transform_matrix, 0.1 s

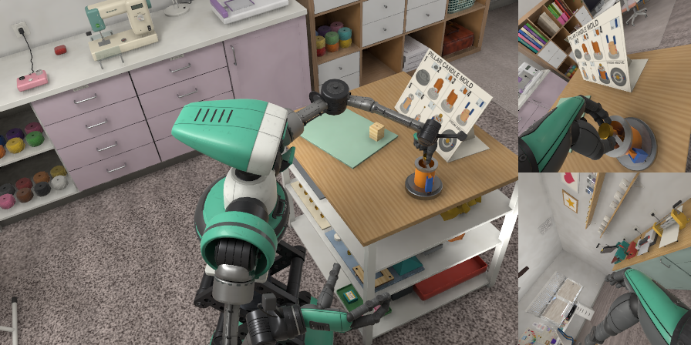R 352 -363 513, 53 85 9, 85 -52 -4, 96, tips 15 -12 123, 21 106 124, 4 106 125, -13 107 122, -28 104 102. L 566 437 160, -1 0 -100, -6 -100 0, 24, tips 16 -26 124, 24 -63 125, 6 -65 125, -10 -40 66, -22 -39 59. Base. Camera 368 -942 1369, -23 71 -67, 97 18 -14
right matrix: -0.009 0.851 0.526 0.352 -0.095 -0.524 0.846 -0.363 0.995 -0.042 0.085 0.513; gripper: 0.096; thumb: 0.015 -0.012 0.123; index: 0.021 0.106 0.124; middle: 0.004 0.106 0.125; ring: -0.013 0.107 0.122; little: -0.028 0.104 0.102
left matrix: 0.998 -0.060 -0.007 0.566 -0.060 -0.998 -0.003 0.437 -0.007 0.004 -1.000 0.160; gripper: 0.024; thumb: 0.016 -0.026 0.124; index: 0.024 -0.063 0.125; middle: 0.006 -0.065 0.125; ring: -0.010 -0.040 0.066; little: -0.022 -0.039 0.059
base: 0.000 0.000 0.000

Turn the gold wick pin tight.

right matrix: -0.009 0.850 0.526 0.351 -0.095 -0.525 0.846 -0.363 0.995 -0.042 0.085 0.513
left matrix: 0.893 -0.451 -0.003 0.565 -0.451 -0.893 -0.001 0.438 -0.003 0.002 -1.000 0.160; gripper: 0.007; thumb: 0.016 -0.046 0.119; index: 0.023 -0.055 0.123; middle: 0.006 -0.058 0.123; ring: -0.010 -0.040 0.063; little: -0.021 -0.039 0.057
